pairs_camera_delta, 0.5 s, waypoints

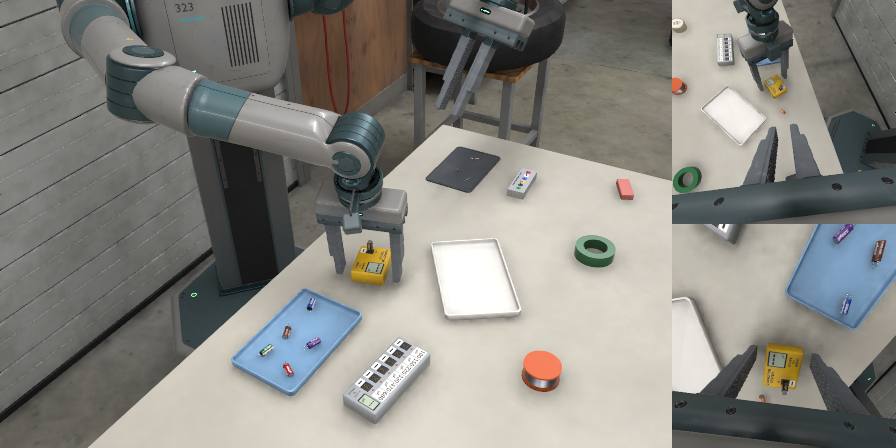R 53 72 1062, 11 69 72, -96 -12 26, 83. L 186 -193 1062, -37 88 30, -74 -47 48, 20. Camera 718, -7 -80 -60

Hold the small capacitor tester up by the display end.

R: position x=+0 y=+5 z=+4 rotation rx=-0.1 ry=+0.1 rz=+0.0 grip=-40 | L: position x=+0 y=+0 z=+0
